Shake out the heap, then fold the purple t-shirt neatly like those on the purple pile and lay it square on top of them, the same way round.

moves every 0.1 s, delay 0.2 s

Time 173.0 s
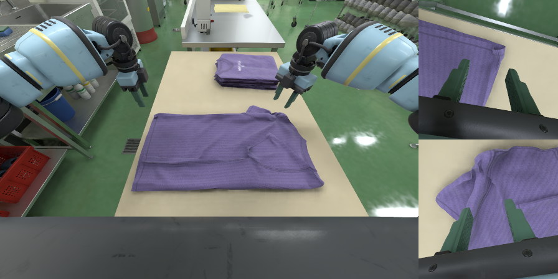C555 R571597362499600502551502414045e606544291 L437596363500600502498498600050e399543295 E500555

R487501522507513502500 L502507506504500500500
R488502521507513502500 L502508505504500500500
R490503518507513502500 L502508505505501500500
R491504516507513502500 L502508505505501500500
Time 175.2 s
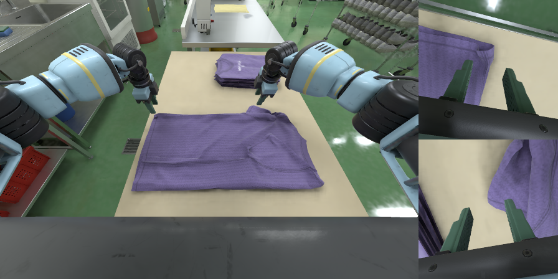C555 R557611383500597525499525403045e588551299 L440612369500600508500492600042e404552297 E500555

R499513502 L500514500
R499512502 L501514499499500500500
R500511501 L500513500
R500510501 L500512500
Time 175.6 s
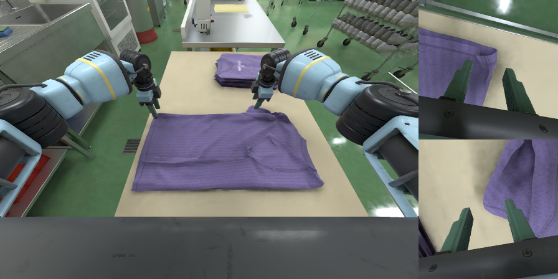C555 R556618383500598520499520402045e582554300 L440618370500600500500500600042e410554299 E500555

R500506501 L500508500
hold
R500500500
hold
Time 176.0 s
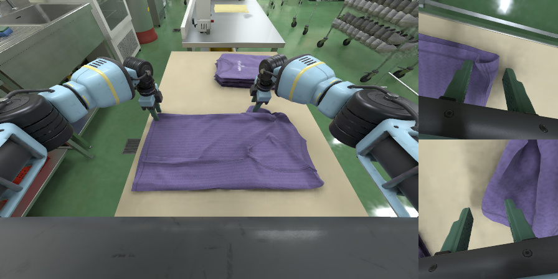C555 R556622384500598521499521402045e580556300 L440623369500600500500500600042e411557299 E500555

R500501500
R500504501 L500503500
R500507502 L500506500
R500506501 L500506500
R500506501 L500505501
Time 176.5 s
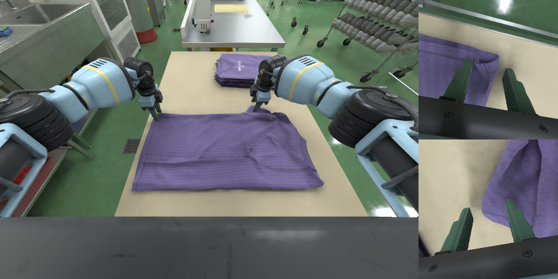C555 R556623384500598521499521402045e580556300 L440624370500600500500500600042e411557299 E500555

R500505501 L501505501
R500504501500500500500
hold
hold
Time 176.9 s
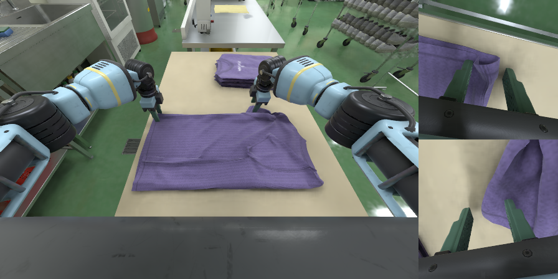C555 R556623384500598520499520402044e579557301 L440625370500600500500500600042e412558299 E500555

hold
R500504501500500500492 L500504501500500500494
hold
hold
R500504502501500500500
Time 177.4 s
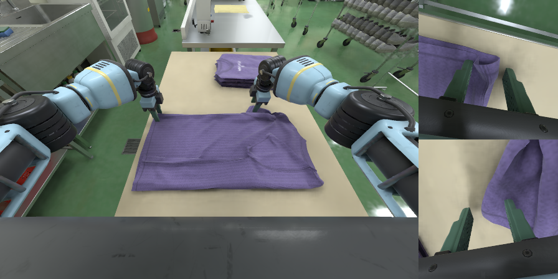C555 R556623384500598520499520402042e578557301 L440625370500600500501500600042e412558299 E500555

R500504502501500500492 L500504501501499500492
hold
R501504502
L500504502
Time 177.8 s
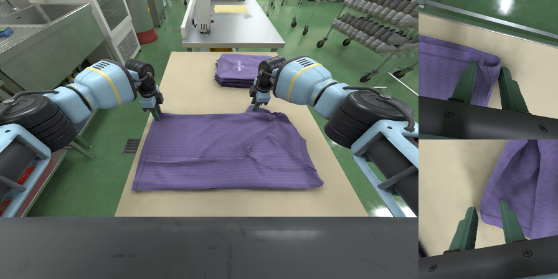C555 R556624384500598520499520402029e578557301 L440625370500600500500500600030e412558299 E500555

R501504502501500500493 L500504502500500500490
L500504502500500500490
R500504502
R500504502500500500500
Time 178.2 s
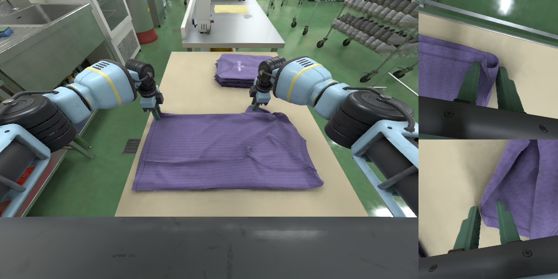C555 R556624384500598520499520402022e579557301 L440625370500600500500500600020e412558299 E500555

R500504502500500500490 L500504502501500500492
R500504502500500500490
hold
L499504501
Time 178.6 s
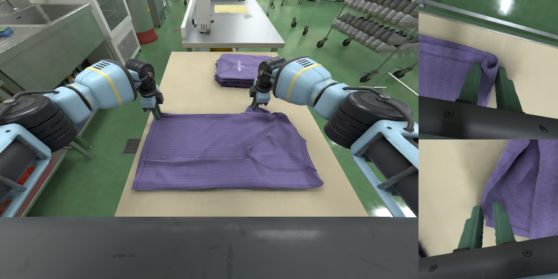C555 R556624384500598520499520402013e578557301 L440625370500600500500500600017e412558299 E500555

R500504502501500500494 L499504501500500500493
R500504501501500500494 L499504501500500500493
R501503501500500500495
hold
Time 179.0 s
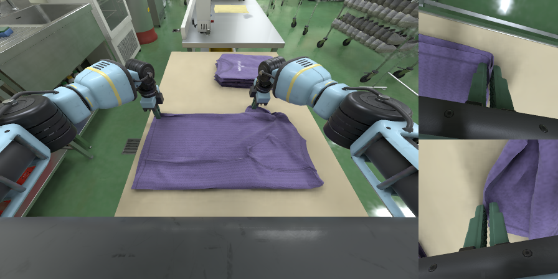C555 R556624384500598520499520402004e578557301 L440625370500600500500500600004e412558299 E500555

hold
hold
hold
hold
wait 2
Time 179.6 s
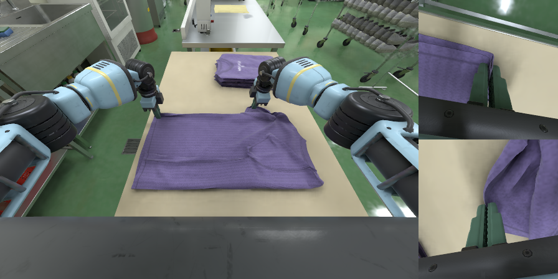C555 R556624384500598520499520402002e578557301 L440625370500600500500500600004e412558299 E500555

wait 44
R501498502 L499501501
R501492503 L498498502
R501490504 L498496502
R502492505501500500500 L499496501
R503496507504500500500 L499497500500500500495
R503498509508500500500
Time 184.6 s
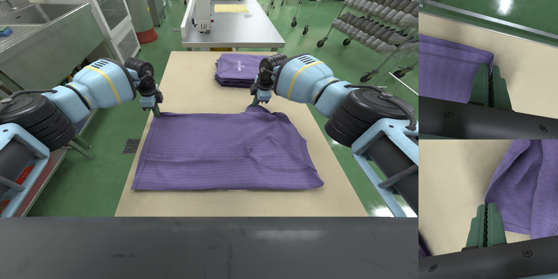C555 R556621385500598520499520402002e578556301 L440624370500600500500500600003e412557299 E500555

R504500510509500500500
R504500511509500500500 L500500501
R504499513509500500500 L499500501
R504499514510500500500
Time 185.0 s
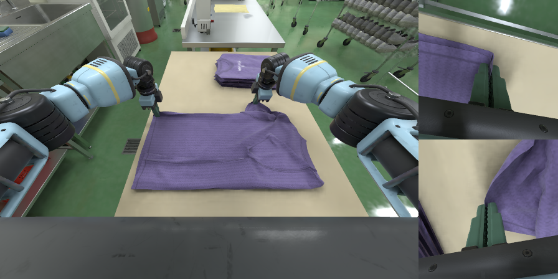C555 R558620389500596529499529404002e581556300 L440623370500600500500500600003e412557299 E500555

R505500515510500500500 L499500501
R506500517509500500500
R506499519509500500500 L500500501
R505498519510500500500
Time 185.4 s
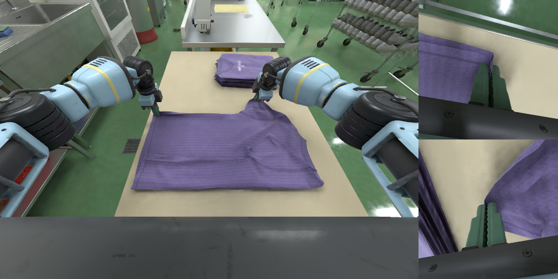C555 R560620395500591542499542409002e584557299 L439623370500600500500500600003e412557299 E500555

R507499520510500500500
R507499520509500500500 L500500501
R504499513506500500500
hold
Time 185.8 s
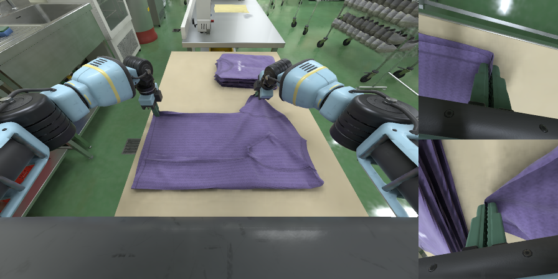C555 R563619403500584554500554416002e581558300 L439623370500600500500500600003e412557299 E500555

hold
hold
L500500500
hold
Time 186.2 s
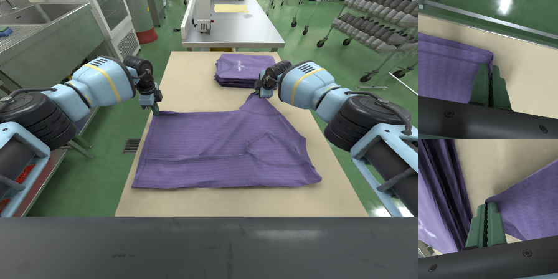C555 R564619406500581558500558419002e579559300 L439623371500600500500500600003e412557299 E500555

hold
R500488495 L499495498503500500500
R501475488 L499490497505500500500
R503470482499500500500 L499487495505500500500
R502473480 L500489494505501500500
R502478479 L499491494505501500500
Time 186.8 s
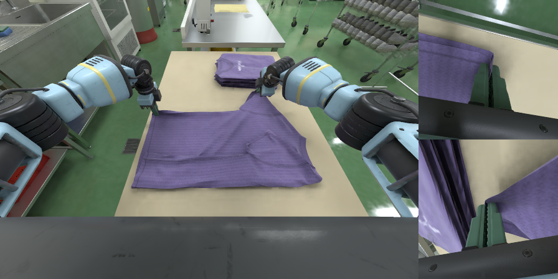C555 R564614404500581559500559419002e586556299 L439620370500600504500496600003e408555298 E500555

R501481477 L499492493505500499500
R501483474499500500500 L499493491504500499500
R501485472 L499493490504500500500
R501487469e525489487 L500494490504500500500
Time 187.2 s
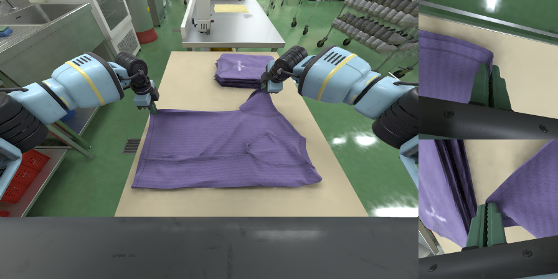C555 R564603395500581558500558419002e599550294 L439616367500599511501489599003e400554295 E500555

R501489466e525489485 L500495489504500500500
R501491464499500500500 L499495487504500500500
R501491463 L500496487503500500500
R500495463 L500498487503500500500
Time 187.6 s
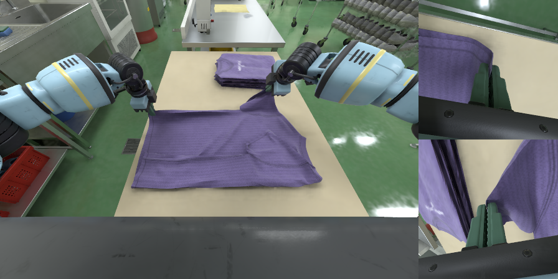C555 R564597381500582558500558418002e610546288 L439613363500598518501482598003e393553291 E500555

R500497464499500500500 L500498488504500500500
R500499464 L499499488504500500500
R501502463e516497484 L499501487504500500500
R501504463 L500501487504500500500
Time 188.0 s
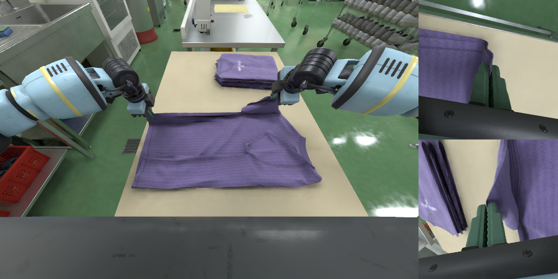C555 R564595366500582557499557418002e620545281 L439612357500597523501477597003e387552287 E500555

R500505463499500500500 L500501487503500500500
R500507464 L500502488503500500500
R500508466 L500503488504500500500
R499508468e510501487 L500503489504500500500
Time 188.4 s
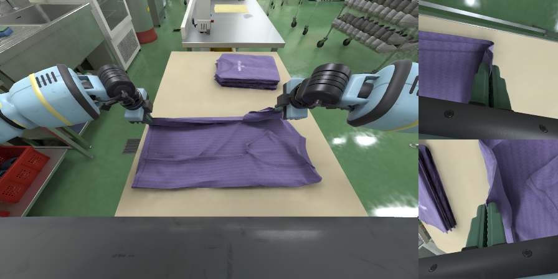C555 R565596350500582557499557418002e627545273 L439612352500596529501471596003e382553283 E500555

R499509471 L500503490504500500500
R499512475499500499500 L500504492504500500500
R499515477 L501505493505500500500
R499520479499500500500 L500507493505500500500e495501494
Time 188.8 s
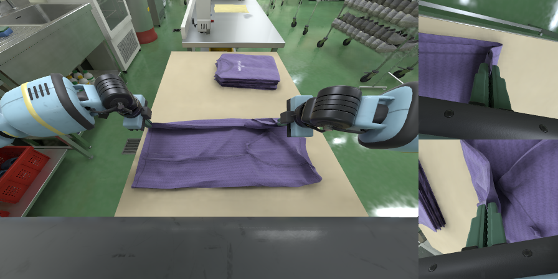C555 R564599335500582557499557418002e631546267 L439613347500594534501466594003e379554280 E500555

R498524480 L500508494505500500500
R498527482 L501509495506500500500
R499527486499500500500 L501511496505499500500
R499517492 L501506498503500500500
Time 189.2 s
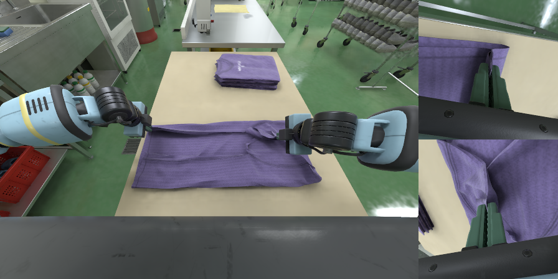C555 R563608326501583556500556417002e633550265 L439616344500591541501459591003e376555277 E500555

L500502499
R500500500
L500500500
hold
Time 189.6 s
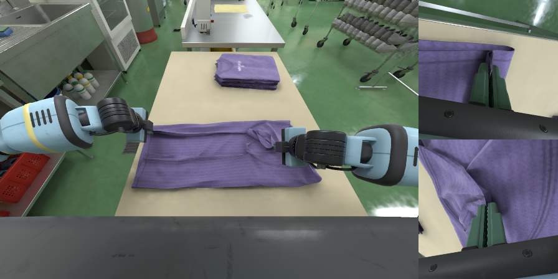C555 R563615322501583555500555417002e633554264 L439619343500589546501454589003e376557276 E500555

hold
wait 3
R500501495499497500500 L500500499
R500502490499494500500 L500501498
R500502488498493500500e507495491
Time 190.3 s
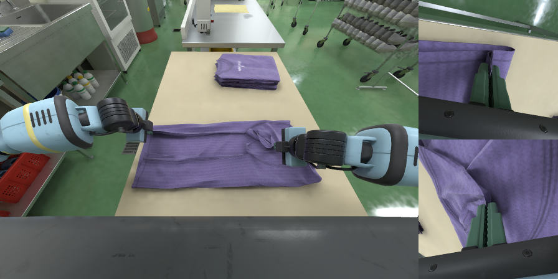C555 R563615322500584555500555416002e633554264 L439619343500589545501455589003e376557276 E500555

R500502488498493500500e506494492 L500501498
R500501488498493500500
R500502488498493500500 L500500499
R501502489498493500500 L500500498
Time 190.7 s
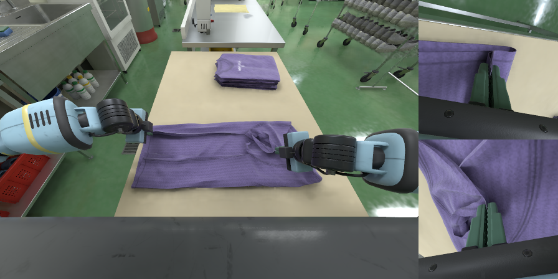C555 R563616317495585552509553415002e635552260 L439619342500589545501455589003e375557275 E500555

R501502489498493500500 L500501498
R500502488498493499500 L500501498
R500502488498493499500
R501502488498493500500 L500501499
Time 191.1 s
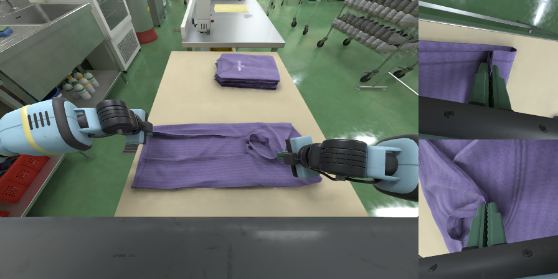C555 R563616312490586549518550415002e638551255 L439619341500589545501455589003e375557275 E500555

R501502489498494500500 L500501498
R500501493498496500500
hold
hold
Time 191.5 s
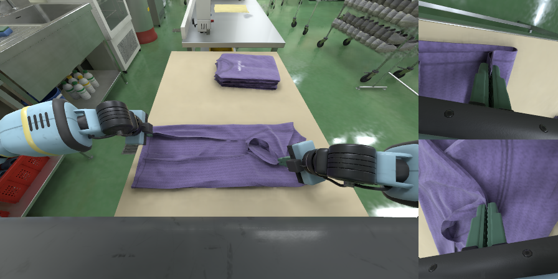C555 R564617307486588546526548416002e640550251 L439620340500589545501455589003e375557275 E500555

hold
hold
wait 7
R500502499495499498500 L500501500497499500500
R501503499490499496500 L500501500493499500500
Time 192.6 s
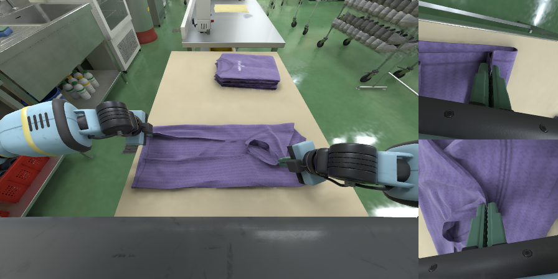C555 R564617307485588545527547416002e640550251 L439620340500589545501455589003e375557275 E500555

R501503499488499495500 L499501500491500500500e505494507
R501502498488498496500 L500501499491500500500
R501501497488498496500 L500500499492500500500
R501501497489499496516e492494515 L500500498492500500515
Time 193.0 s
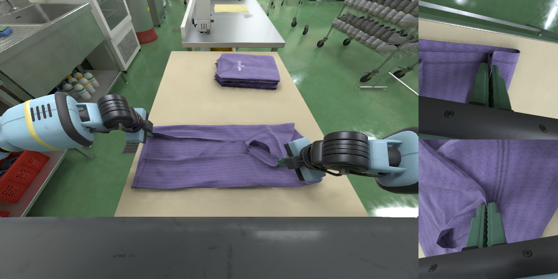C555 R564618306490594532530534411002e638549255 L439620340500593536500464593003e376556277 E500555

R501501499493499497500 L500500498493500500500
R501501499 L500500499495500500500
L500501498496500500500
R500500498 L500500497496500500500
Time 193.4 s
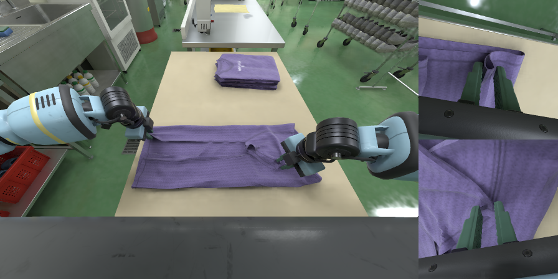C555 R564619306493598519533520408018e635548261 L439621340500597526500474597018e379555279 E500555

R500500498 L500500497496500500500
R500500498499500500500 L500500498496500500500
R500500496498499499500 L500500496496500500500
R500500494496498498500 L500500493495500500500
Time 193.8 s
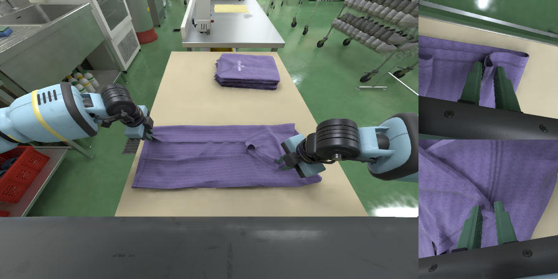C555 R564619305493598519534520408018e635548261 L439621339500598520500480598018e379555280 E500555

R500500492495498498500 L500500489495500500500
R499499491495498498500 L500501487495500500500
R499499489495498498500 L500501485495500500500
R500500489495498498500 L500501485495500500500
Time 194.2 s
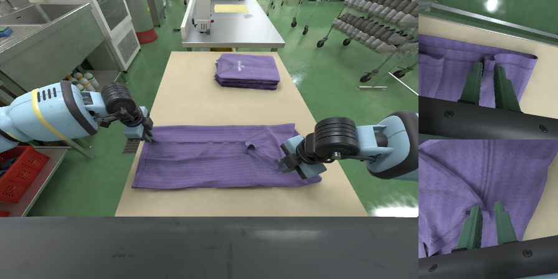C555 R564619302495599513536514408018e635548262 L439621335500599513500487599018e380555280 E500555

R500500489495498498500 L500500485495500500500
R500499491495497498500 L500500486495500500500
R500499493495497498500 L499500489495500500500
R500499495495498498532 L499500492495500500522
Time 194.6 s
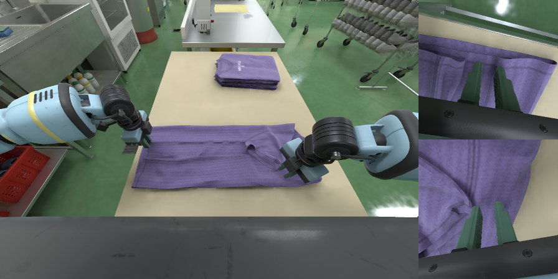C555 R564619297498600506539506408018e634548263 L439621329500600506500494600018e379555279 E500555

R499496499497496499500 L499497496
R500493503499494500500 L499494499
R501489507500493500500 L497488500
R501485511500493500500 L496482500
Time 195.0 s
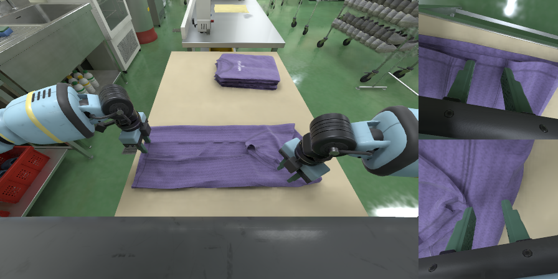C555 R564617296500600500545500411044e633547265 L439620326500600500500500600040e378555279 E500555

R500481515500493500500e497488505 L495476501e497487499
R501478518500493500500 L494472501e496484498
R501474521500493500500 L492468501
R501472523500493500500 L491466502
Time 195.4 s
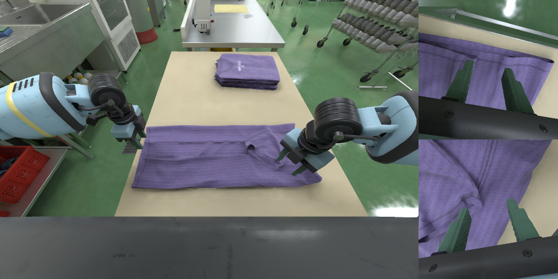C555 R564610301500600500554500416050e632544266 L437611326500600501500499600040e377552278 E500555

R501470525500493500500 L491464502
R501471525500494500500 L491464502
R501482516 L494478502499500501500
R500494505501499500500 L498493501
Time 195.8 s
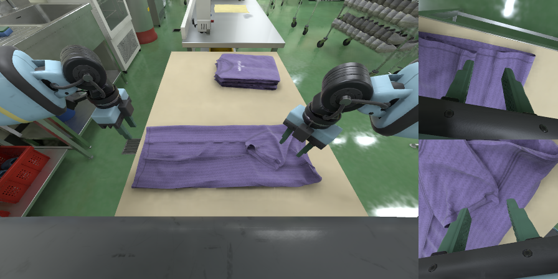C555 R565598312500600500563500422050e630539269 L434596327501600501500499600040e375545276 E500555

hold
hold
R496510512500505499465 L501506499500507500503
R492519523500510499500 L503511499500515500500
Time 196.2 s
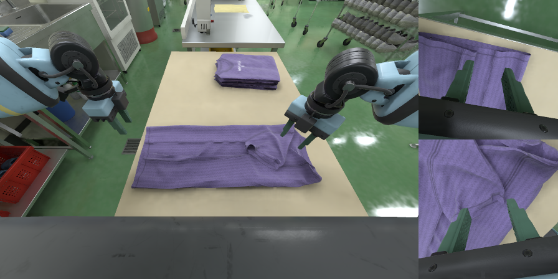C555 R565595314500600500564501423050e629537270 L432592327500600500500500600040e375543276 E500555

R491522526500511500500 L503514500500518499500
R491519523500511500500 L504512499500517499500
R492518519500512500500e485504515 L503511498500517500500
R492518516500512500500 L503511498500518500500
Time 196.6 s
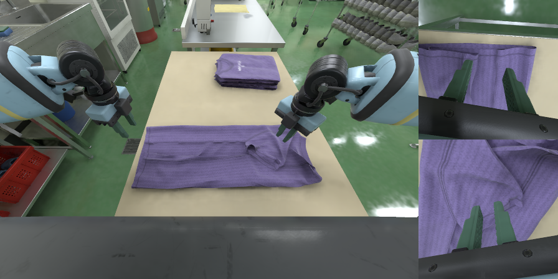C555 R562602323500600500553500415015e624540276 L434597327500600500521500598043e375545276 E500555

R492517513500511500500 L502511499500517500500
R492516508500511500500 L502510499500517500500
R493515504501508500500 L502508499501516500500
R494515502501505500500 L502508499500516500500
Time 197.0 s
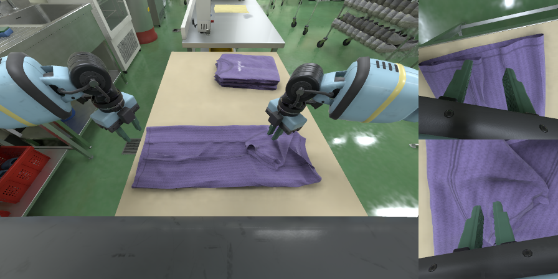C555 R558610329500600499538499407015e618543282 L435602326500600500545500589043e375547277 E500555

R495515500500504500500 L502508499500515499500e501501501
R495514500500504500500 L502508500500515499500e501501501
R494511499500504500500 L501507499500515500500e501502501
R493507499500504500500 L502507499500515500500e501501501
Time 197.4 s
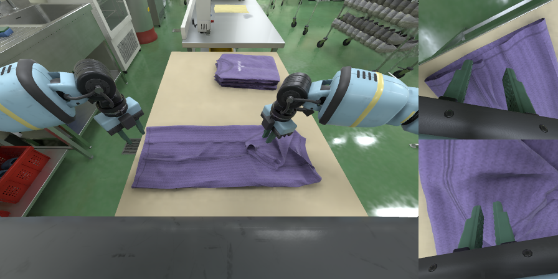C555 R556617330501600500530499404015e616546284 L436605326500600500565500576043e375548277 E500555

R492505499 L502506499500514500500
R489502499 L501505500500513500500
R486501499 L501506500500512500500
R484500499 L501505500500512500500
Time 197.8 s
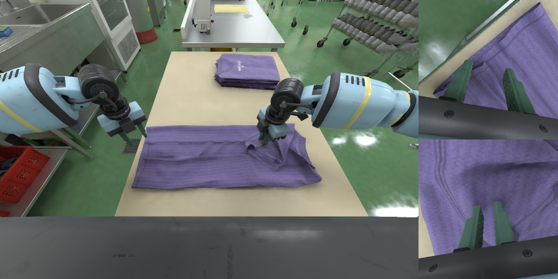C555 R552620330501600500525499403015e614548286 L436608325500600500580500560043e376549277 E500555

R482501499 L501505499500512500500
R480501498 L501505499500512500500
R479501498e486498509 L501505500500513499500
R479501498 L501504500500513499500
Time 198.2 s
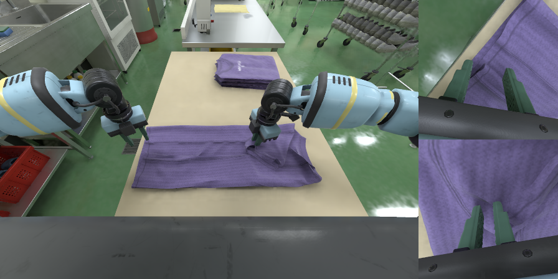C555 R545620329501600500525500403015e609549289 L437610325500600500590500544043e376550278 E500555

R480500498 L500504499500512500500
R482500497 L501504499500512500500
R484500497 L501505500500512500500
R486501496 L500505500500512500500
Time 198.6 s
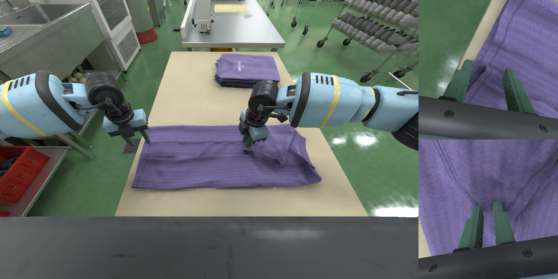C555 R536620328501600500525500403015e603548293 L437612325500600500597500526043e376551278 E500555

R489500496 L500505500500513500500
R493499495500499500525 L500505500501512500500
R498496494500493500500 L501505500501507500500
R503492494500487500500 L500506500500503500500
